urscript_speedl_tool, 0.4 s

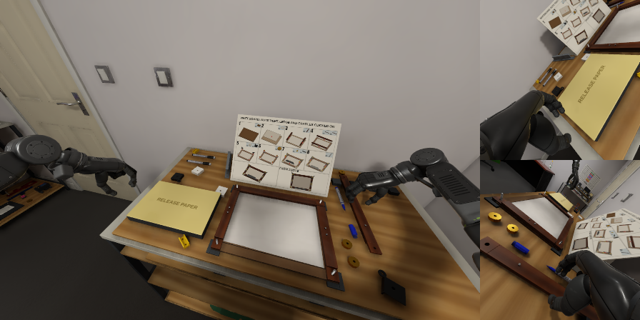R 449 475 397, -8 100 2, -97 -8 23, 44, tips 15 17 124, 23 76 125, 7 76 125, -10 40 66, -21 39 60. L -398 394 385, 0 100 0, -61 0 -79, 40, tips 15 -19 124, 24 -74 126, 7 -74 126, -10 -40 66, -21 -39 60. Base. Head 0 30. Camera 530, 0 59 81, 100 0 0

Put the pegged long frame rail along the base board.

speedl(in_tool([0.001, -0.005, 0.050, -0.01, 0.00, 0.00]), a=5) # right
rq_move(137) # right
set_thumb([0.000, 0.000, 0.000]) # right
set_index([0.000, 0.000, 0.000]) # right
set_middle([0.000, 0.000, 0.000]) # right
set_ring([0.000, 0.000, 0.000]) # right
set_little([0.000, 0.000, 0.000]) # right
speedl(in_tool([0.000, 0.000, 0.000, 0.00, 0.00, 0.00]), a=5) # left
rq_move(150) # left
set_thumb([0.000, 0.000, 0.000]) # left
set_index([0.000, 0.000, 0.000]) # left
set_middle([0.000, 0.000, 0.000]) # left
set_ring([0.000, 0.000, 0.000]) # left
set_little([0.000, 0.000, 0.000]) # left
set_base([0.000, 0.000, 0.000])
set_head([0.00, 0.00])
